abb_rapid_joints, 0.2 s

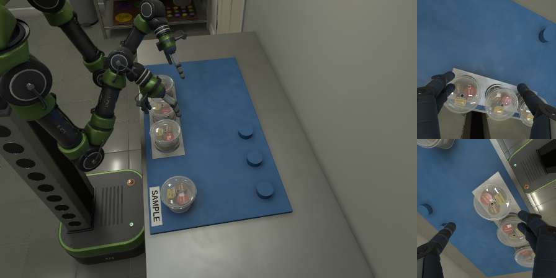R joints -39 3 143 -47 -110 -140, 405 -81 203, 20 0 -98, -85 50 -17, 109, tips 0 -64 146, 12 62 147, -12 62 147. L joints 4 9 134 49 -111 126, 483 160 203, 25 -7 -97, 22 -97 13, 109, tips 0 64 146, 12 -63 147, -12 -63 146. Torso joints 629. Base. Camera 425 -849 985, 12 61 -78, 99 -17 2
T_ROB_R: MoveAbsJ [-38.7,2.8,143.1,-46.9,-109.6,-140.5], vmax, fine, tool0;
T_ROB_R: g_MoveTo 108.8;
T_ROB_R: Set_thumb [0.0,-63.6,145.7];
T_ROB_R: Set_index [11.5,62.3,146.6];
T_ROB_R: Set_middle [-11.5,62.3,146.6];
T_ROB_L: MoveAbsJ [4.0,9.3,134.3,48.6,-111.3,126.5], vmax, fine, tool0;
T_ROB_L: g_MoveTo 109.5;
T_ROB_L: Set_thumb [0.0,63.7,145.5];
T_ROB_L: Set_index [11.5,-63.0,146.8];
T_ROB_L: Set_middle [-11.5,-62.8,146.4];
Set_torso [629.1];
Set_base [0.0,0.0,0.0];

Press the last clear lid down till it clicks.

Stop;
